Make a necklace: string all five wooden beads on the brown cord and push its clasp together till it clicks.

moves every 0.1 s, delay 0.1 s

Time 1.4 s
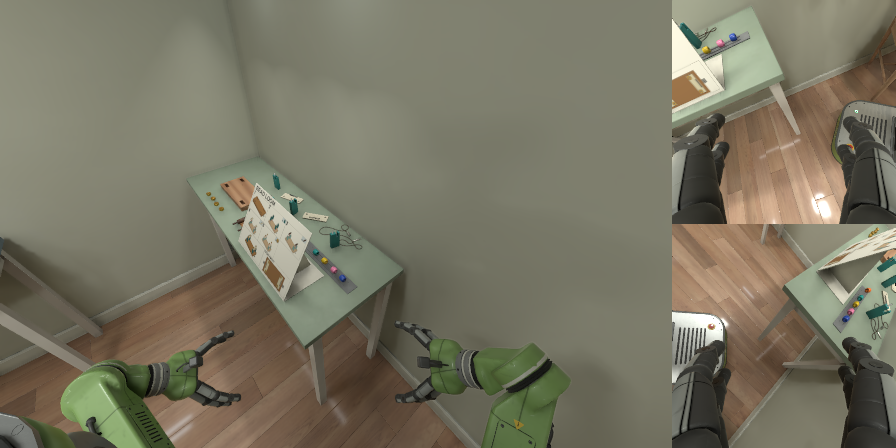C541 R539653308450577538509461591126t518426647i518574647m482574647r482426647e542645226 L430674312558571540532525409126t518574647i518426647m482426647r482574647e454639240

hold
R500497499 L500497499
R500490499e500491500 L500490499e500491500
R500481500e500483501 L500481500e500482500
R501476500e501478501 L500475500e500477500
R501475499e500477501 L501475499e500477500
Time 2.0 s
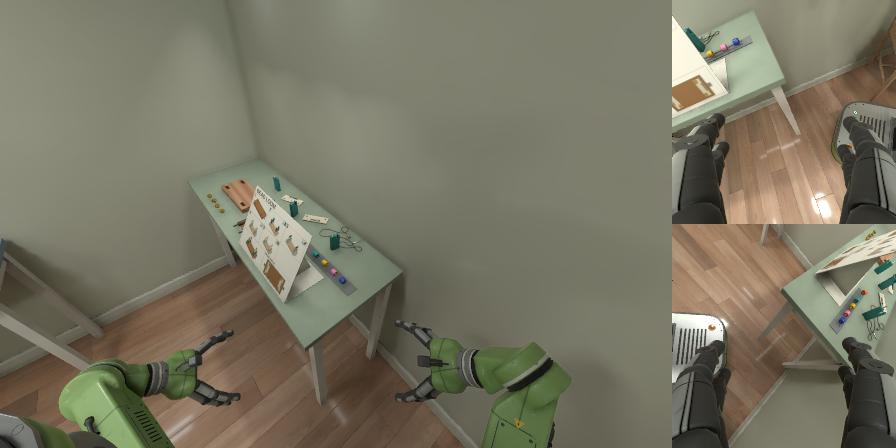C541 R539652308449577538509461591126t518426647i518574647m482574647r482426647e542646226 L430672312558571540532525409126t518574647i518426647m482426647r482574647e454640240

R501477499e500477500 L501477499e500477500
R500483499e499479497 L500483499e500480500
Re499487497 Le500488500
R500498499 L500498500
hold
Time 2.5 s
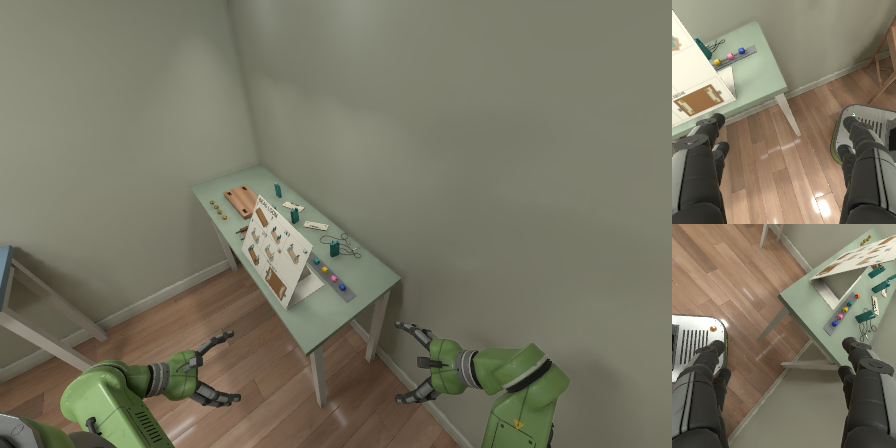C541 R539653308449577538509461592126t518426647i518574647m482574647r482426647e542645226 L430674312559571540532525409126t518574647i518426647m482426647r482574647e454639240

hold
hold
L495494507500498499500t500498500i500502500m500502500r500498500
L489488516500495498500t500492500i500508500m500508500r500492500
L482479529501492497500t500488500i500512500m500512500r500488500
L477470540501490495500t500489500i500511500m500511500r500489500
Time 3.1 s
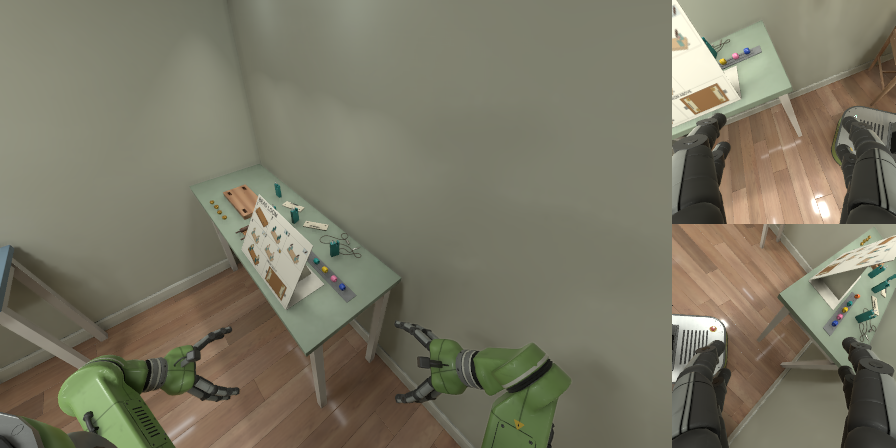C541 R539653308450577538509461591126t518426647i518574647m482574647r482426647e542645226 L428671316558570542536524410126t518571647i518429647m482429647r482571647e451638242

L475463546501489494500t500491500i500511500m500511500r500489500
L476459546501488493500t500494500i500511500m500511500r500489500
L478454545501488492500t500496500i500511500m500511500r500489500
L481451543501489492500t500495500i500511500m500511500r500489500
L484448541502489492500t500493500i500510500m500510500r500490500e475485527
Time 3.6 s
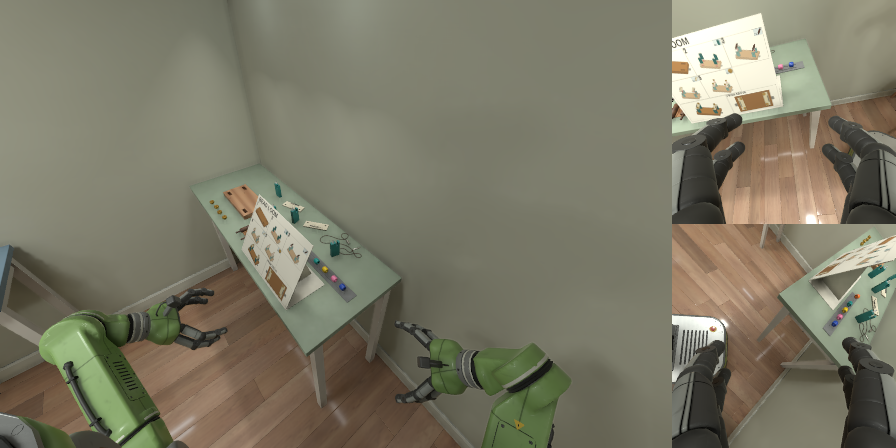C541 R539653308450577538509461591126t518426647i518574647m482574647r482426647e542645225 L416652339557563553555520419094t518557647i518447647m482447647r482553647e436633256

L487446539502489492500t500492500i500504500m500504500r500496500e478484526
L490444537502490491500t500492500i500504500m500504500r500496500e479481524
L492441535503491490500i500501500m500501500r500499500e480479525
L495440532503492490500t500494500i500516499m500516499r500484499
L497441529502492490500t500501500i500502500m500502500r500498500
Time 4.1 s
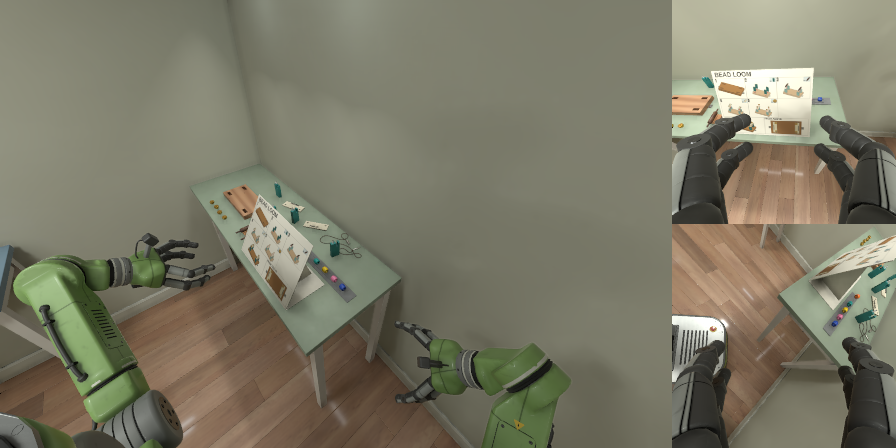C541 R539653308450577538509461592126t518426647i518574647m482574647r482426647e542645225 L409623360556552565571511430076t518547647i518455647m482455647r482545647e423623270

L500446524502493491500t500497500
L502455518502495492500
L502467511502496495500
L501478506501497497500
L501489502501499498500
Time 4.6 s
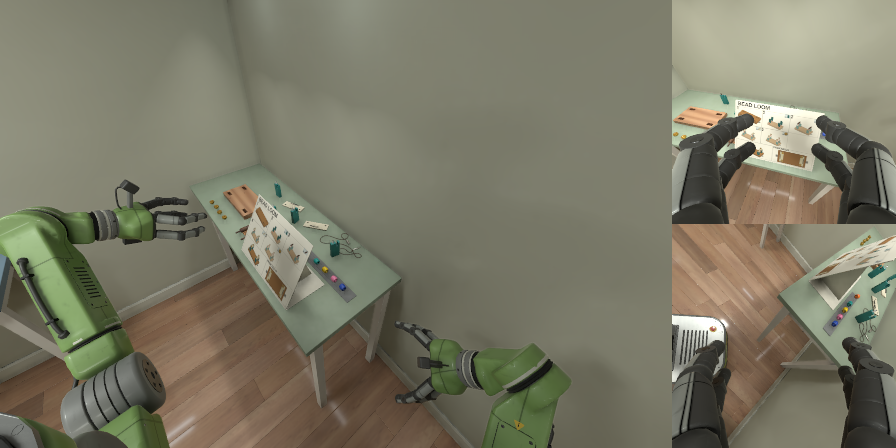C541 R539653308450577538509461592126t518426647i518574647m482574647r482426647e542645225 L408598373556542571579501438069t518543647i518458647m482458647r482542647e417612279

hold
hold
hold
hold
L502499498
L502498498
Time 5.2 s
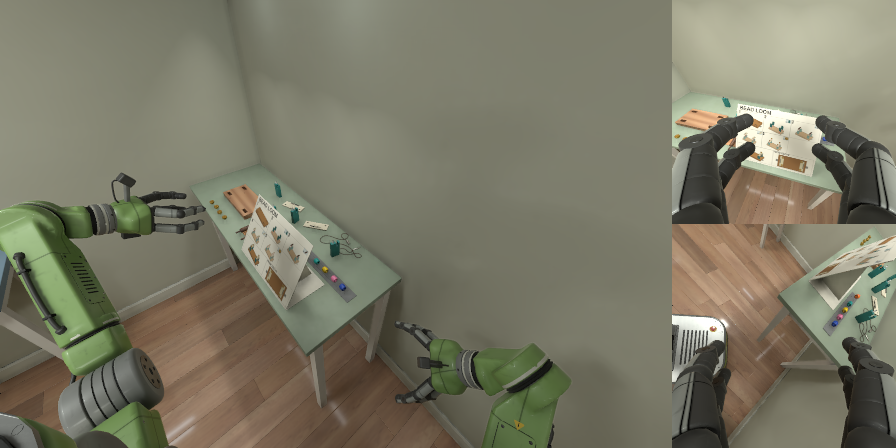C541 R539653308450577538509461592126t518426647i518574647m482574647r482426647e542645225 L408595374556541572579500439069t518543647i518458647m482458647r482542647e417611280

L502498498
hold
hold
hold
B501502498
B502506494
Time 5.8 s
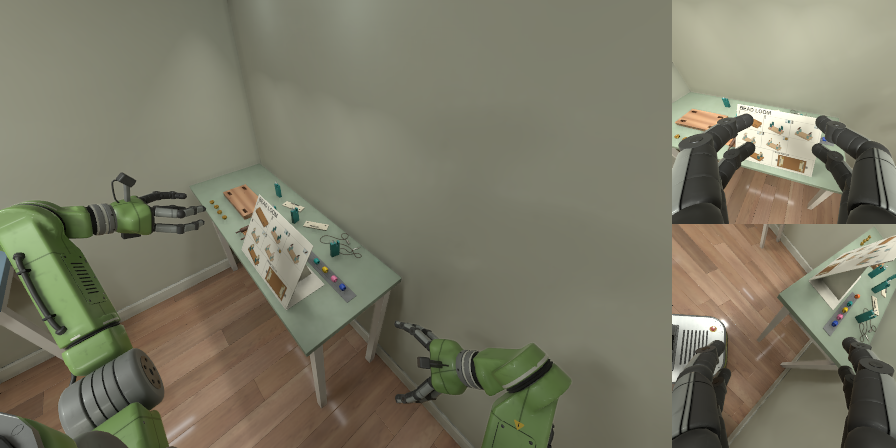C541 R539653308450577538509461592126t518426647i518574647m482574647r482426647e542645225 L409595373556541572579500439069t518543647i518458647m482458647r482542647e417611279

B505512487
B507520480
B510527473
B513533467
B516538461
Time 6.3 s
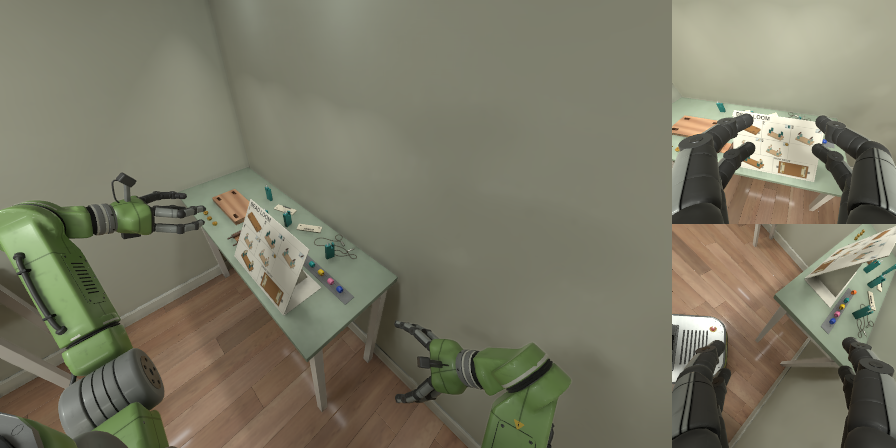C541 R538653308449577538509461591126t518426647i518574647m482574647r482426647e542645226 L408595374556541572579500439069t518543647i518458647m482458647r482542647e417611278

B518543455
B520548450
B521552446
B523555443
B524557441
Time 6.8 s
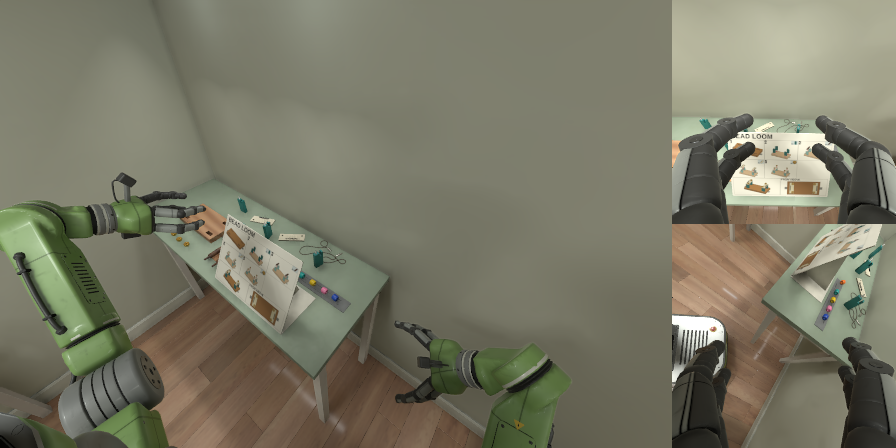C541 R539653308449577538509461591126t518426647i518574647m482574647r482426647e544645225 L408595374556541572579500439069t518543647i518458647m482458647r482542647e418611277

B526559438
B526561436
B526561436
B526561437
L502499499 B526560437
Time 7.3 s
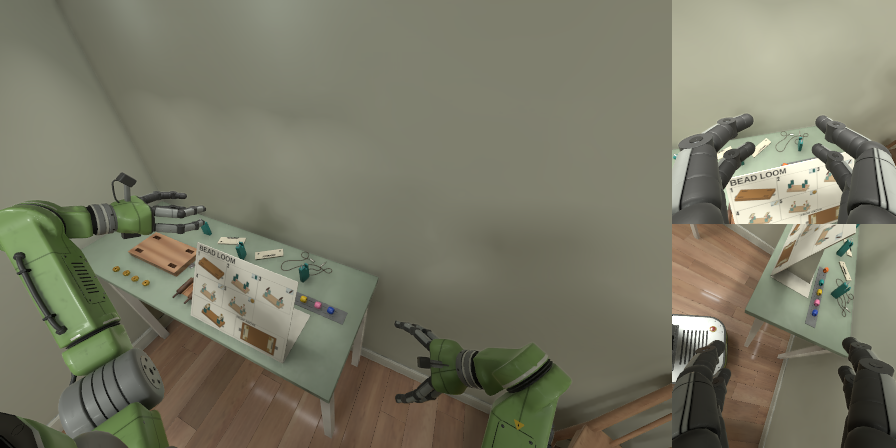C541 R539653308450577538509461591126t518426647i518574647m482574647r482426647e546645225 L409595373556540572579500439069t518543647i518458647m482458647r482542647e419611277

R502500500 B525559439
B524556441
B522553445
B520549449
B518545454
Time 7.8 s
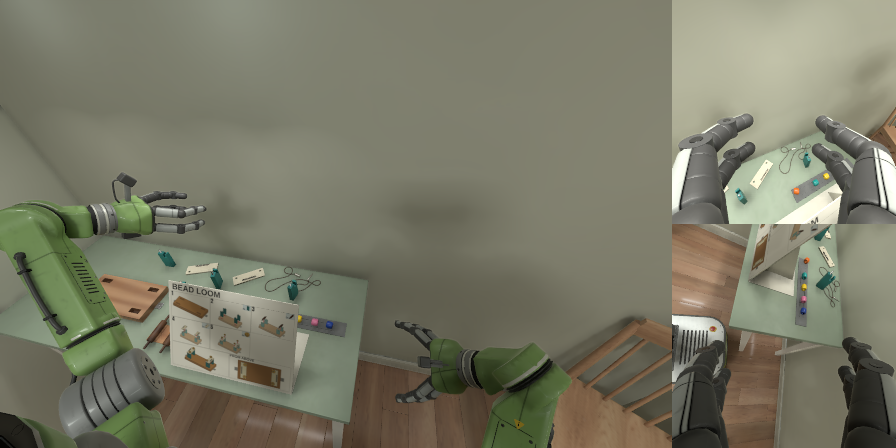C541 R539653308450578538509461592126t518426647i518574647m482574647r482426647e546645225 L409595373556541572579500439069t518543647i518458647m482458647r482542647e420611277

B516539459
B514534465
B511528471
B508522478
B506515484
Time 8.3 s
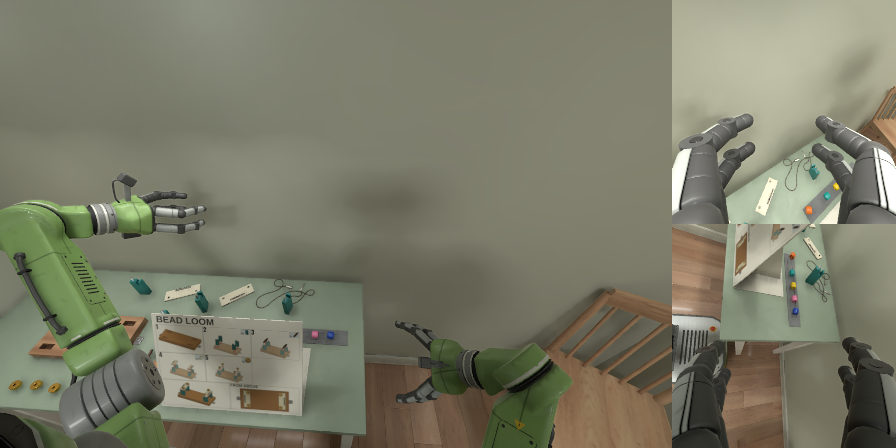C541 R540653308450578538509461592126t518426647i518574647m482574647r482426647e544645225 L409595373556541572579500439069t518543647i518458647m482458647r482542647e419611278

B503509491
hold
hold
hold
hold
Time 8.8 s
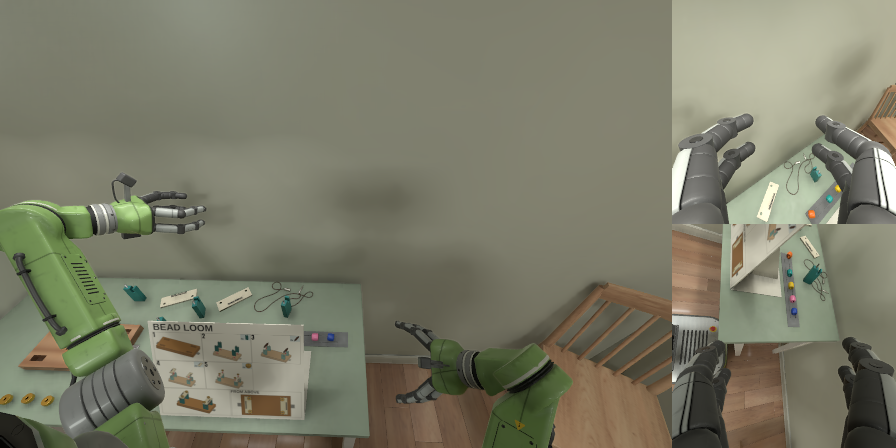C541 R539653308450577538509461591126t518426647i518574647m482574647r482426647e542645225 L409595373556541572579500439069t518543647i518458647m482458647r482542647e417611279

hold
hold
hold
hold
hold
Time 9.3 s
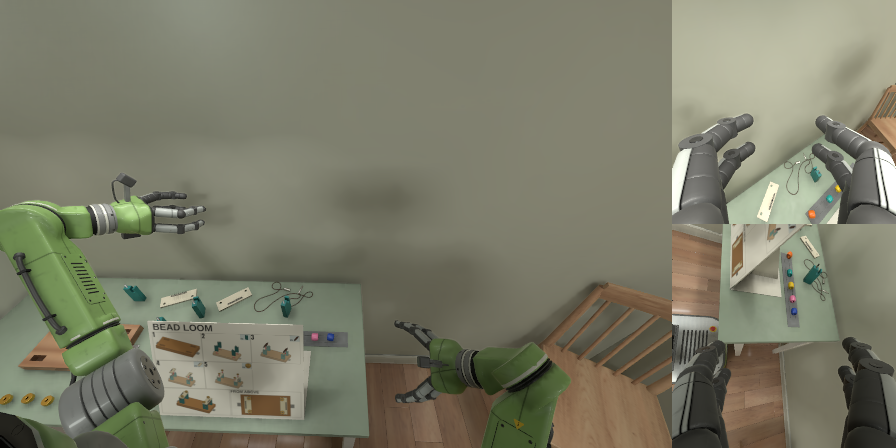C541 R539653308450578538509461592126t518426647i518574647m482574647r482426647e542645225 L409595373556541572579500439069t518543647i518458647m482458647r482542647e417611279

hold
R510502504502500496500t500502500i500498500m500498500r500502500
R520505510504501490500t500508500i500492500m500492500r500508500
R532508516507502483500t500512500i500488500m500488500r500512500
R542509521509502478500t500511500i500489500m500489500r500511500
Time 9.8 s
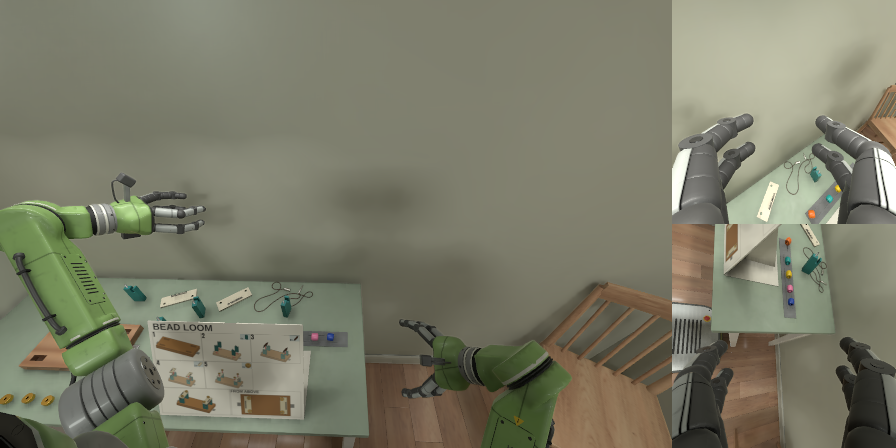C541 R545654311458580542506456590121t518431647i518569647m482569647r482431647e543645227 L408595373556541572579500439069t518543647i518458647m482458647r482542647e417611280

R548506523509501476500t500509499i500489499m500489499r500511499
R550503522509501475500t500506500i500489500m500489500r500511500
R551499521509502473500t500505500i500489500m500489500r500511500
R551495520509502473500t500505500i500488500m500488500r500512500
R549490518508501473500t500507500i500490500m500490500r500510500
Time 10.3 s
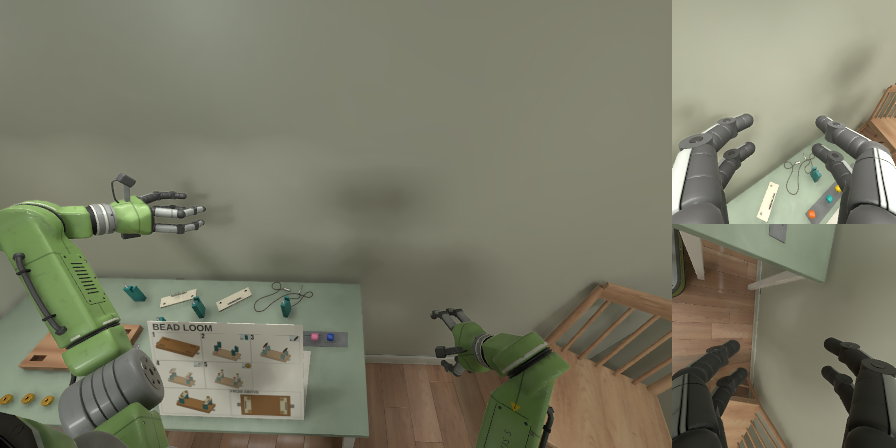C541 R571656324496583556484444582092t518444647i518551647m482551647r482449647e545647231 L408595373556541572579500439069t518543647i518458647m482458647r482542647e417611279

R548487516507501473500t500508500i500496500m500496500r500504500
R547483516506501472500t500509500i500497500m500497500r500503500
R546479515506500472500t500499500i500498500m500498500r500502500
R543475513506500472500t500506500i500483498m500483498r500517498
R540473511505500473500t500499500i500499500m500499500r500501500
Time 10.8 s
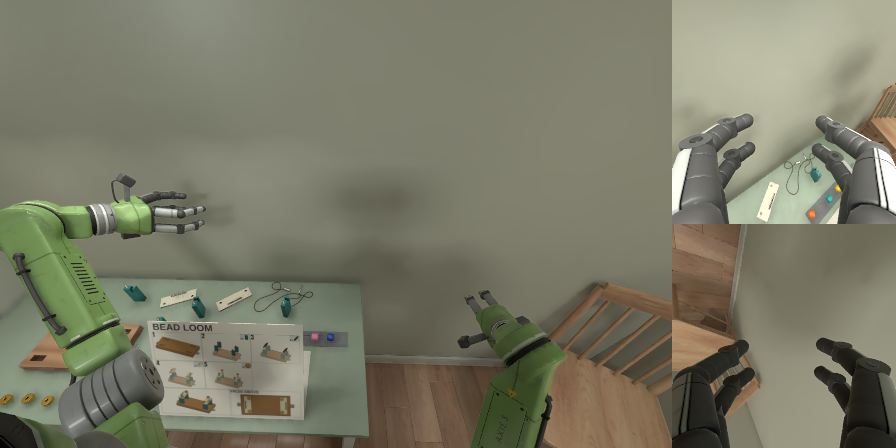C541 R597648333533569565458450575075t518452647i518543647m482543647r482457647e547648235 L409595373556541572579500439069t518543647i518458647m482458647r482542647e417611279

R537469511504500473500t500505500
R534467510504500472500
R530465510504500472500
R527463509503500472500
R523461508503500472500
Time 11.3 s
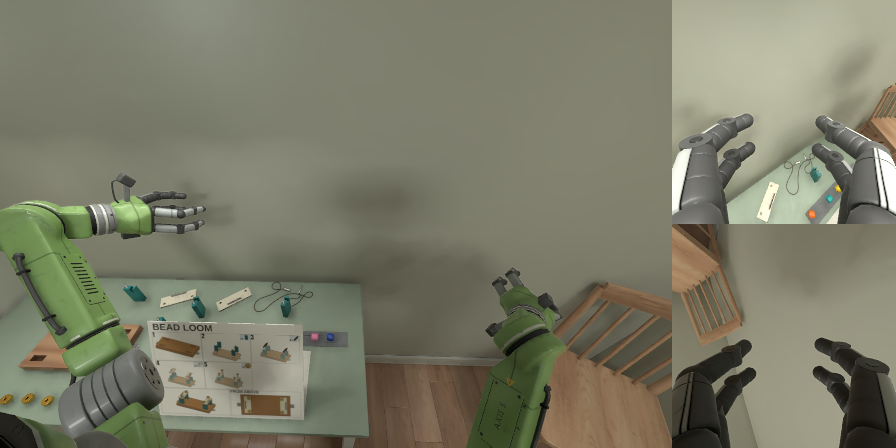C541 R615630340560540569437471572070t518457647i518543647m482543647r482457647e549649239 L408595373556541572579500439069t518543647i518458647m482458647r482542647e417611279

R519460507502500472500
R515459506502500472500
R511459506502499473500
R507459506501499473500
R504460506501500473500
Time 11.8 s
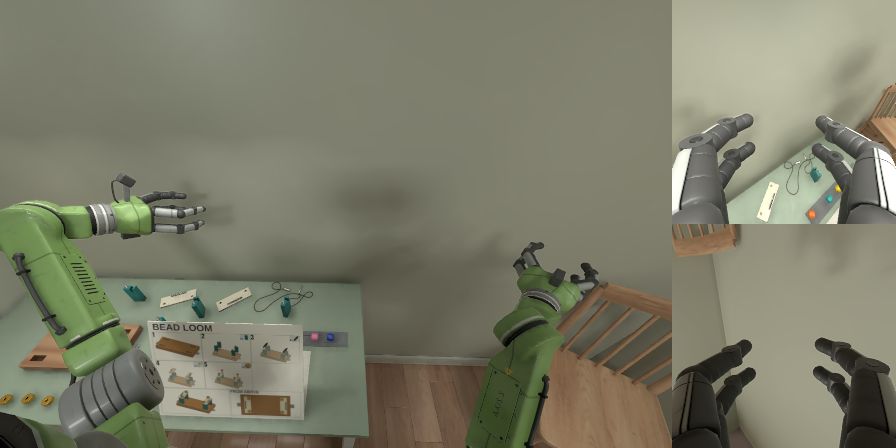C541 R624608344571504570430503571070t518457647i518543647m482543647r482457647e551649243 L408595373556541572579500439069t518543647i518458647m482458647r482542647e417611279

R500463506501500474500
R497468505500500477500
R497476503500500484500
R498485501500500490500
R500492499500499495500
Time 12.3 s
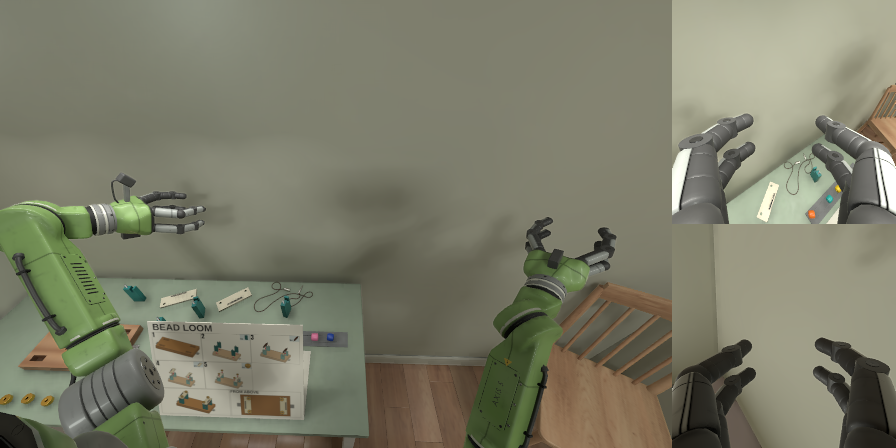C541 R623590347567477570436530571070t518457647i518543647m482543647r482457647e552649246 L408595373556541572579500439069t518543647i518458647m482458647r482542647e417611279

hold
R501500498501500500500
hold
hold
R501499499500500500500
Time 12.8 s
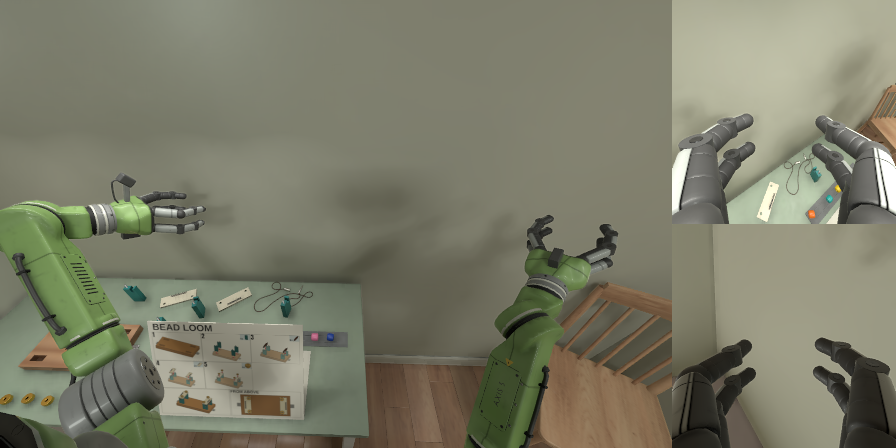C541 R623589347566475570437532571070t518457647i518543647m482543647r482457647e553649247 L408595373556541572579500439069t518543647i518458647m482458647r482542647e417611279

hold
R497498502500499498500t500505500i500495500m500495500r500505500
R490496509500497496500t500510500
R481492519501493493500t500505500
R472488529502490489500t500505500i500495500m500495500r500505500
R464486535502488485500t500503500i500495500m500495500r500505500
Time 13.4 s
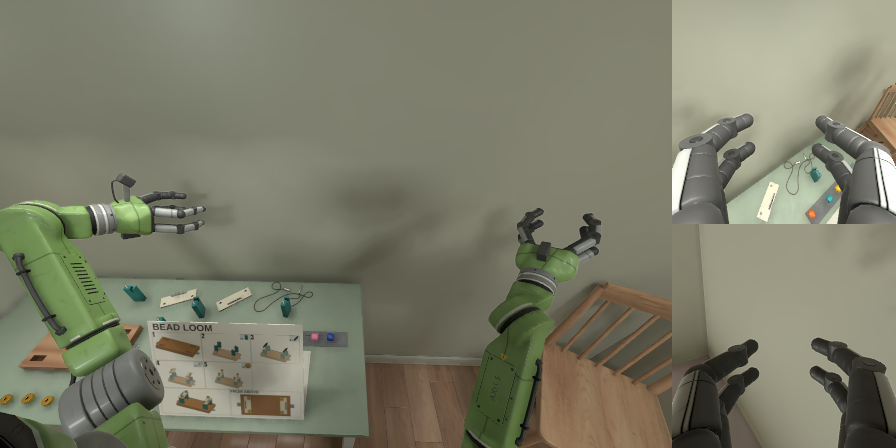C541 R617586354559469575435536567058t518464647i518538647m482538647r482462647e553649248 L408595373556541572579500439069t518543647i518458647m482458647r482542647e417611279

R460485535503488484500t500501500i500499500m500499500r500501500
R458485531505488484500t500510498i500487498m500487498r500513498
R456485526506489483500t500501500i500498500m500498500r500502500
R455486522507490483500t500508498i500489498m500489498r500511498
R454489517508490483500t500496501i500504501m500504501r500496501
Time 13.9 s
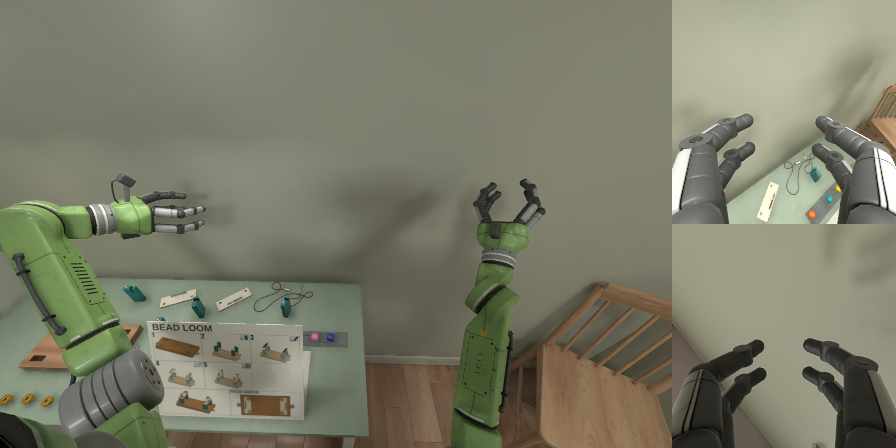C541 R594578370532450580436551557044t518470646i518530646m482530646r482470646e554648255 L408595373556541572579500439069t518543647i518458647m482458647r482542647e417611279

R453492513509491483500
R451495509510492483500
R451497505511492483500
R451499501512493483500
R451501497512493484500
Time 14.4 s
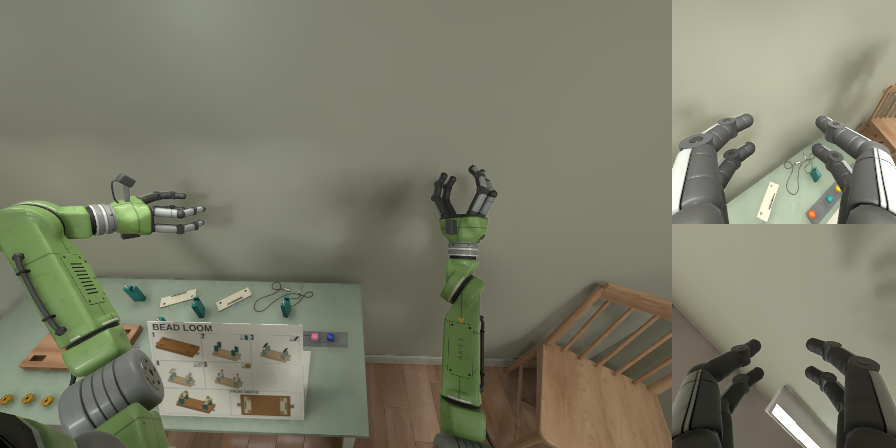C541 R568574376502431572444559558050t518467647i518533647m482533647r482467647e553648261 L408595373556541572579500439069t518543647i518458647m482458647r482542647e417611279

R450501494512493484500
R449503491512493484500
R448505489512493483500
R447506488512493483500e496502509 Le500499501
R446506486512493484500
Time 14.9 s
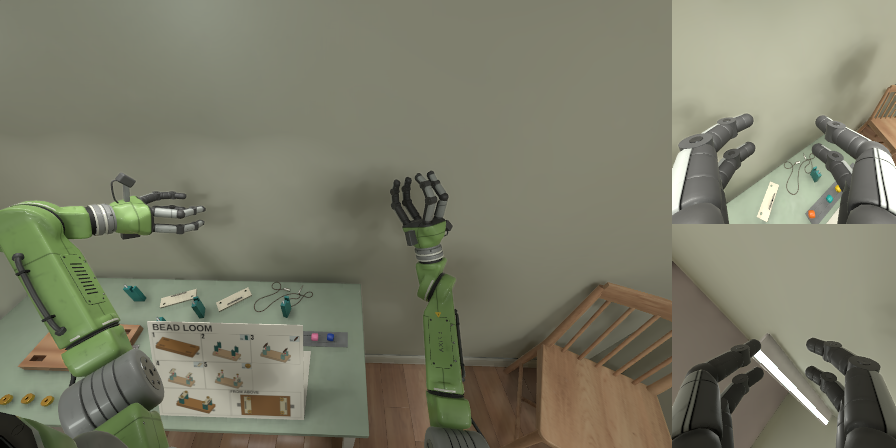C541 R540575372473421555455561565050t518467647i518533647m482533647r482467647e551648264 L408595373556541572579500439069t518543647i518458647m482458647r482542647e417611279

R445508485512493484500
R445507485512492484500
R445509485511492484500
R445509484510492483500
R445510483510492483500
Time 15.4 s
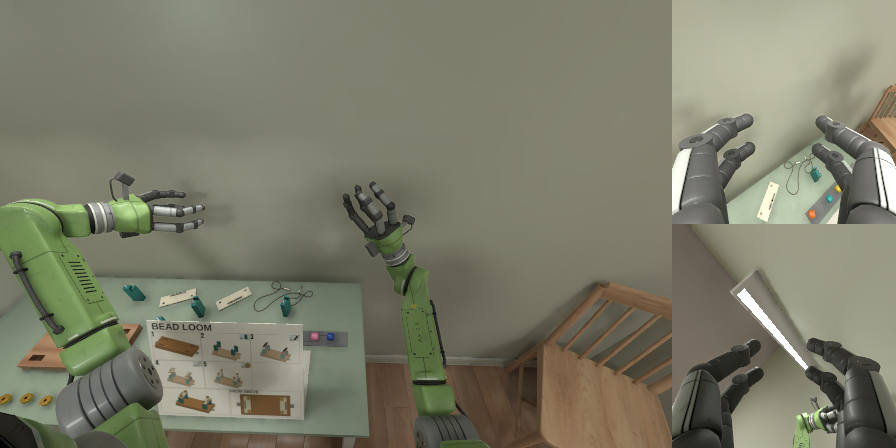C541 R509579364445423533462558572050t518467647i518533647m482533647r482467647e548646268 L409594373556541572579500439069t518543647i518458647m482458647r482542647e417610279

R446510484510492483500
R446511484509491483500
R447512484508491483500
R449514484508491482500
R451515484508491482500
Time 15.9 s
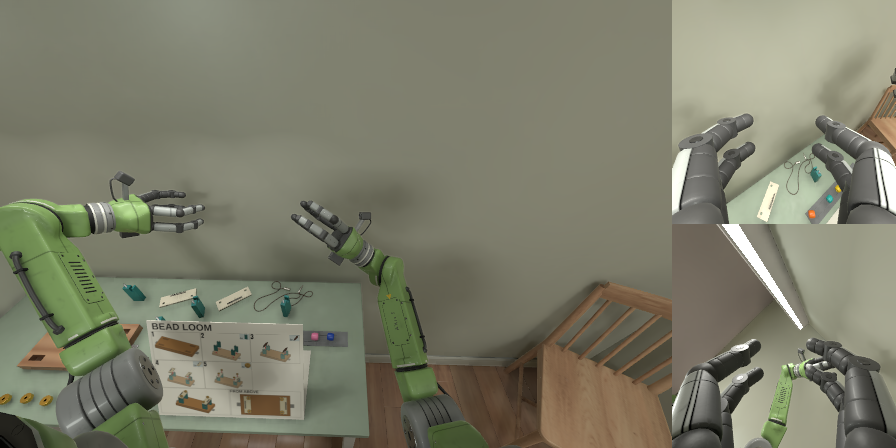C541 R479586356421439511468556576050t518467647i518533647m482533647r482467647e543644274 L409594373556541572579500439069t518543647i518458647m482458647r482542647e417610279

R453517485507491482500
R456518485507491481500
R459519486507492481500
R462520486506492481500
R465521486505492481500
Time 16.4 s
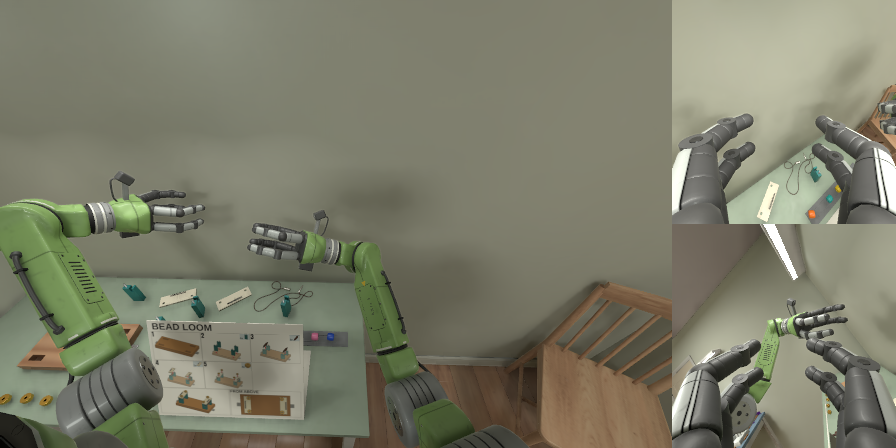C541 R454596348406468491474555579050t518467647i518533647m482533647r482467647e537639282 L409594373556541572579500439069t518543647i518458647m482458647r482542647e417610279

R470522487505492481500
R474524487505493481500
R476526487505493481500
R480526488505493481500
R484526489505493480500
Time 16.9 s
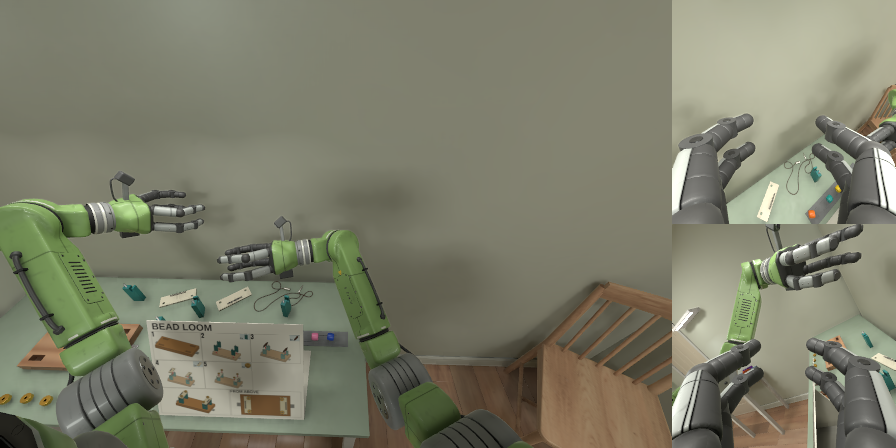C541 R439611341403502476481556581050t518467647i518533647m482533647r482467647e529633287 L409594373556541572579500439069t518543647i518458647m482458647r482542647e417610279

R487527490504494480500
R491527491504495480500
R495528491504495480500
R499529491504495480500
R500528492504496481500
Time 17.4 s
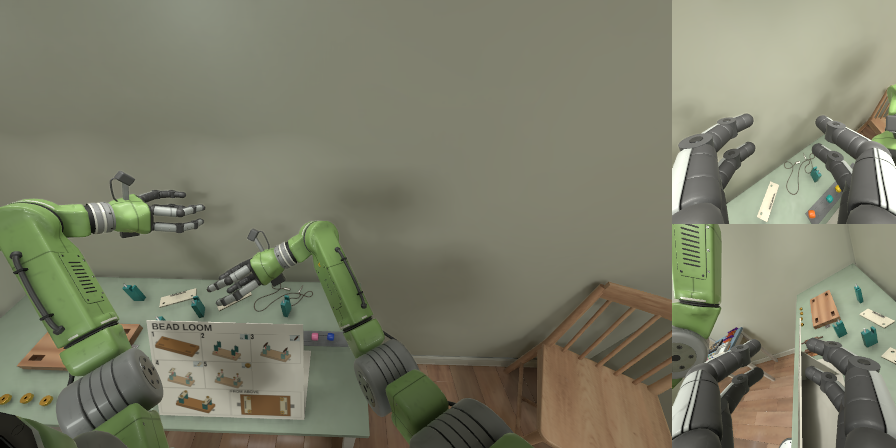C541 R433627336413538468493554584050t518467647i518533647m482533647r482467647e523627291 L409594373556541572579500439069t518543647i518458647m482458647r482542647e418610279

R500526493504496483500
R500521493503497486500
R501514495503498490500
R501507497502499494500
hold
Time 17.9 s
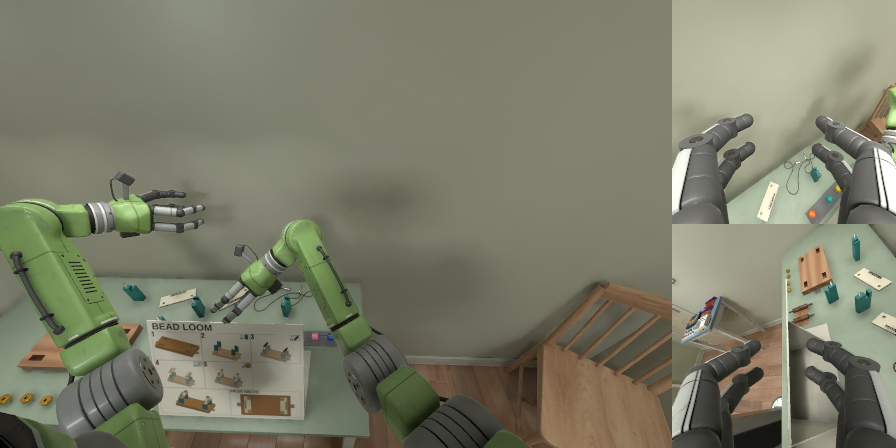C541 R433639334428560466501550586050t518467647i518533647m482533647r482467647e518624291 L409594373556541572579500439069t518543647i518458647m482458647r482542647e418610279

R502500499
hold
hold
hold
R501499498
R501498497
